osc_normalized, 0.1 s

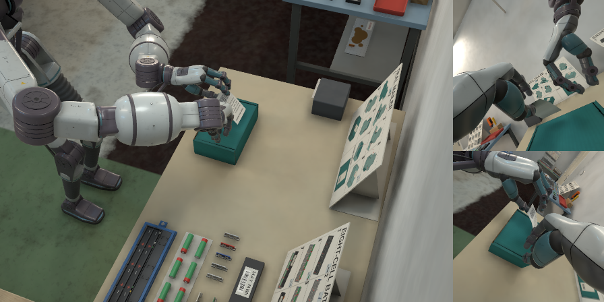R 789 -147 970, 1 0 -100, 3 100 0, 12, tips 21 42 153, 30 74 154, 6 74 154. L 746 -13 1012, 76 21 -61, -61 -7 -79, 27, tips 22 -34 153, 30 -81 155, 5 -81 154. Base. Camera 1244 -1191 2352, -23 57 -79, 94 35 -3

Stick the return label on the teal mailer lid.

[0.000, 0.000, 0.000, 0.000, 0.000, 0.000, 0.80, 0.000, 0.000, 0.000, 0.000, 0.000, 0.000, 0.000, 0.000, 0.000, 0.007, -0.017, -0.012, 0.000, 0.000, 0.000, 0.55, 0.000, 0.000, 0.000, 0.000, 0.000, 0.000, 0.000, 0.000, 0.000, 0.000, 0.000, 0.000]
